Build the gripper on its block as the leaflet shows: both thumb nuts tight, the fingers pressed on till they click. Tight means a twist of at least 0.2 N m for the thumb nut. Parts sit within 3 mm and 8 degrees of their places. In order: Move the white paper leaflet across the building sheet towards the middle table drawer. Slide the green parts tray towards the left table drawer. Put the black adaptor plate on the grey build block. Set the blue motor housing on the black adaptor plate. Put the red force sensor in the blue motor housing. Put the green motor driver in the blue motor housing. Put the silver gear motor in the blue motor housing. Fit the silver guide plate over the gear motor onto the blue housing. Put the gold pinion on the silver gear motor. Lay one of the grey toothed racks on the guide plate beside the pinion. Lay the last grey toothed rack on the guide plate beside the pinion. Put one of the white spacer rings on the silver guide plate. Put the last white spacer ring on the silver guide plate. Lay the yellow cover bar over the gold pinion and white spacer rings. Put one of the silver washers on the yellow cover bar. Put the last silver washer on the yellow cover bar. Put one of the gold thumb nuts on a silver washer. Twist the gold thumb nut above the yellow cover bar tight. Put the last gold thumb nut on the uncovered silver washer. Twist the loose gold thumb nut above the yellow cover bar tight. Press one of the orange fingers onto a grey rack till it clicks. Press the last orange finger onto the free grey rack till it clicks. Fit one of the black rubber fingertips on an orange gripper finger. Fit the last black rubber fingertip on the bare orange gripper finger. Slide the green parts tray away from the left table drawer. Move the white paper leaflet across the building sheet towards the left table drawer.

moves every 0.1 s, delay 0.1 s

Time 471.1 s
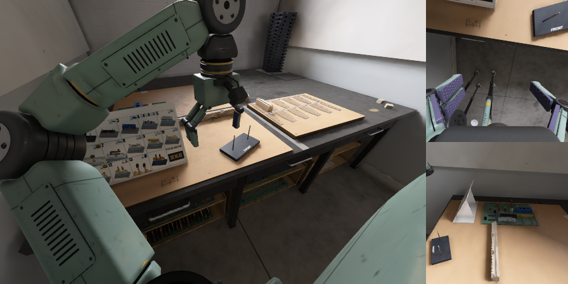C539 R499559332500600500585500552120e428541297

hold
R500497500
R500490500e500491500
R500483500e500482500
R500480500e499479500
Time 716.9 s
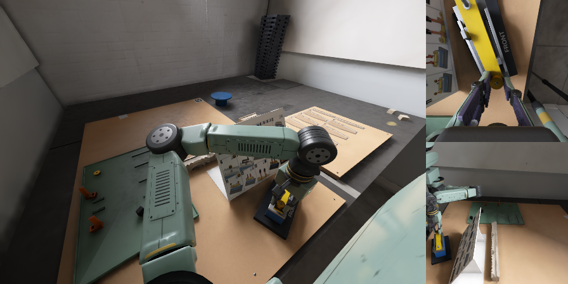C539 R554617317500600500545500411025e466570333

R501500501501528500500
R501500500501514500500
hold
R500500500500502500500
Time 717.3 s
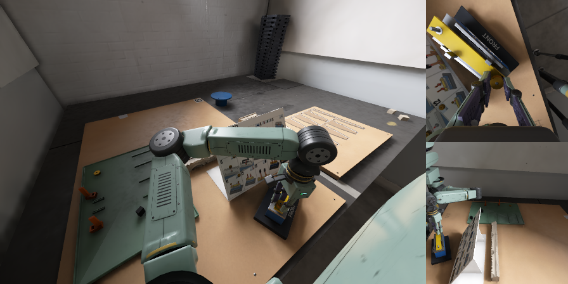C539 R554617317500600501509501400025e467574334

hold
hold
R499500500500500500490
hold
hold
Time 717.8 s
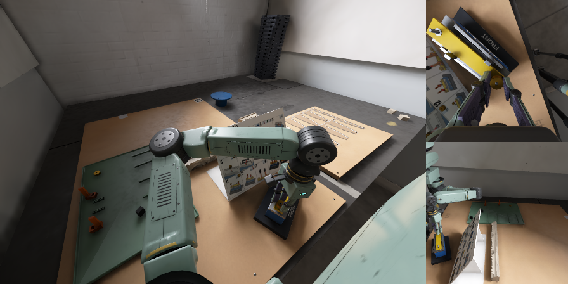C539 R554617316501600501509501400024e467574334

hold
R500500500500501500500
R499500500500503500500
hold
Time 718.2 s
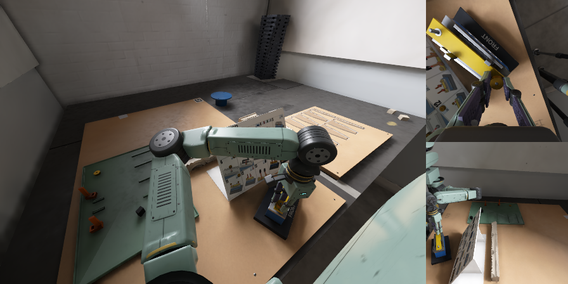C539 R554617316501600501508501400024e467574334

R499500500500502501500
hold
hold
R499500500500503500500
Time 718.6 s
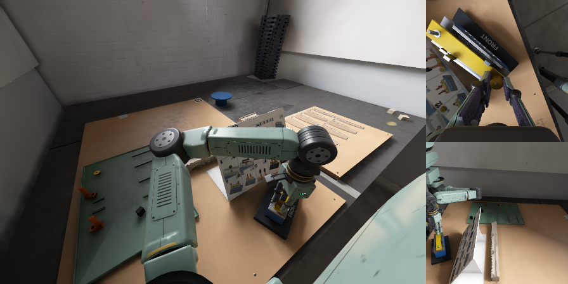C539 R554617316500600501506501400024e467574334

R499500500500504500500
hold
hold
R499500501500503501500
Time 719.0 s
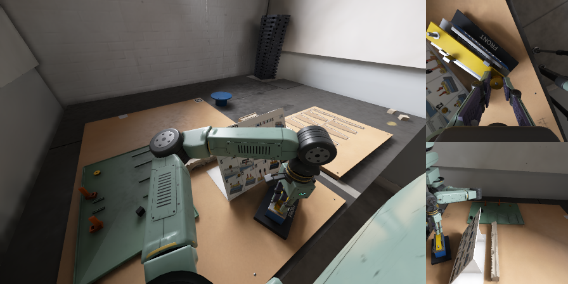C539 R554617316501600500504500400024e467574334

R499500501500504501500
R499500501500503500500
hold
hold
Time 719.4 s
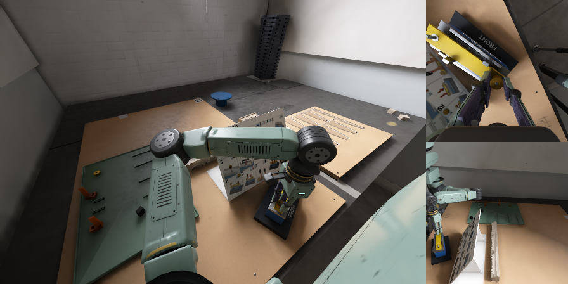C539 R554617316501600500500500400024e467575334

R500500501501503500500
R500500501501504500500
hold
hold
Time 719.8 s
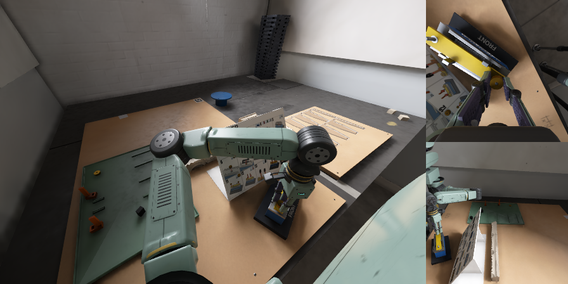C539 R554617316501600500497500400024e467575334

R499503501
R499505501
R500507501
R500510501500501501500
hold
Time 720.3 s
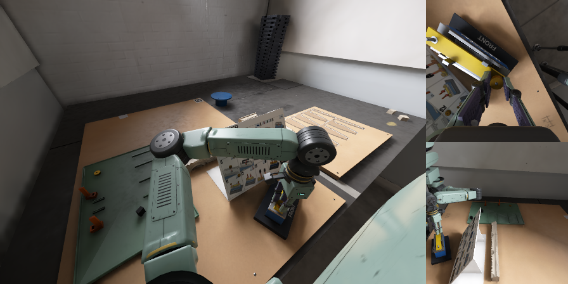C539 R554617317501600501497501400024e467575334

hold
hold
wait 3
R499504501
R499500501500500500515
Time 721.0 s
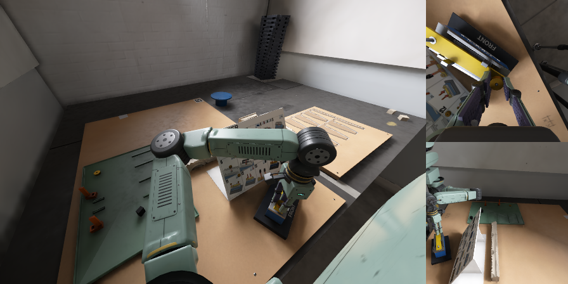C539 R554618317500600501496501400024e467575334

R500500501500500500507
R500499500
hold
hold
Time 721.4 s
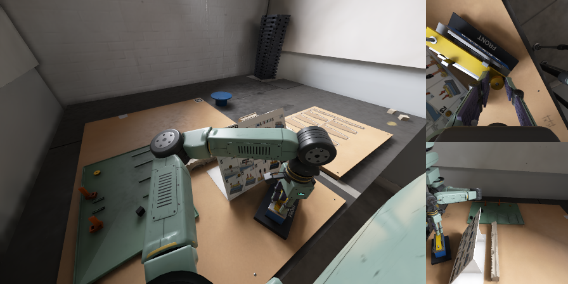C539 R554617317500600501496501400031e467575334

hold
R500491500
R499481500500499500500
R492474502500495500500
R483473505500490500512e483481492
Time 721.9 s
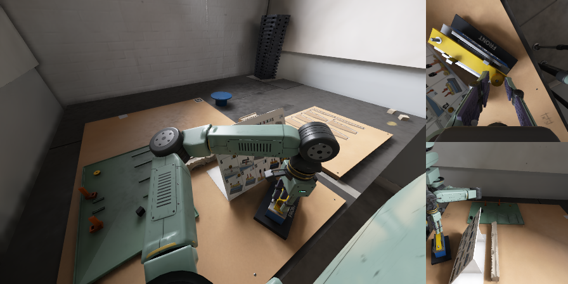C539 R554613317500600501497501400031e467573334

R467484509500481500500e461474482
R452498513499472500500e446483475
R444503515499468500500e440496471
R444504515499467500500e444502468
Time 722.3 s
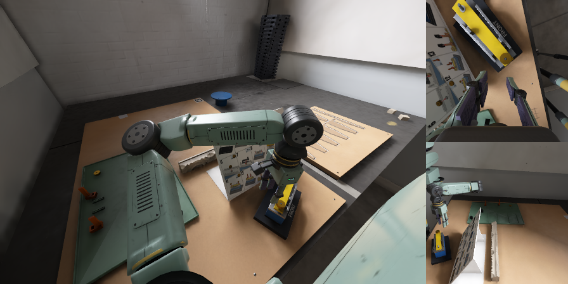C539 R540606320500600501525501403042e451564326

R445505515499467500500
R446505514500468500500
R445505515500468501500e456497457
R444506515499468501500e460485450
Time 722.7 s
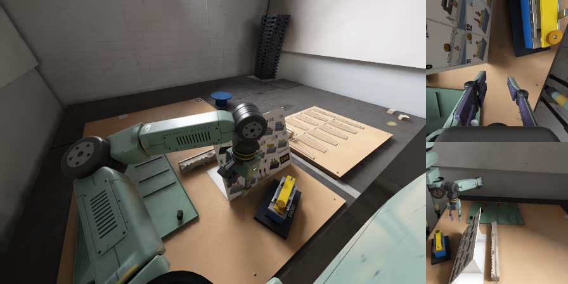C539 R515608327501600500568499427043e428566311

R444506515499467500500e465489450
R444506515500467500500
R445506515500468500500
R445507515500468501500
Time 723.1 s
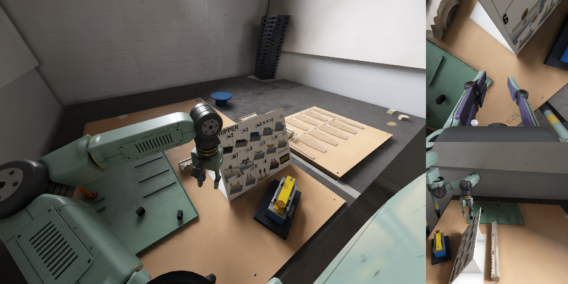C539 R491611333502600500595498469043e412564289

R445507515500468501500
R444507515500467500500
R444507515501467500500
R444508515501467501500
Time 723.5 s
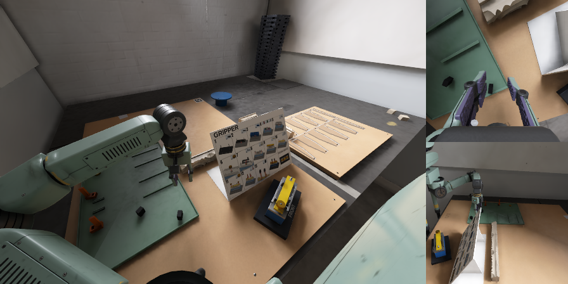C539 R466614339502600500598498517043e404566273

R445508515500468501500
R445509515500468500500
R444509516501467500500
R445509516501468501500
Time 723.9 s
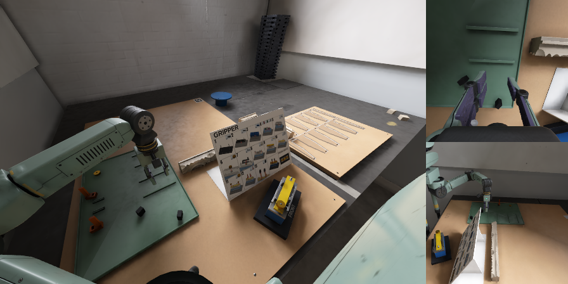C539 R441618346502600501578498563043e402567264

R446509515500469501500
R444510515500468501500
R446510515501468501500
R445511516501467501500
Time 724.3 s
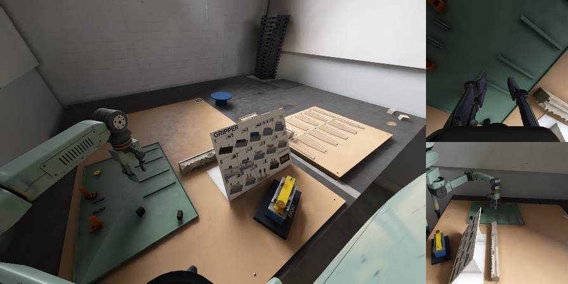C539 R417622352501600502539498592043e401568262

R445511516501467501500
R446511516501469501500
R445511516501468501500
R446512516501468501500
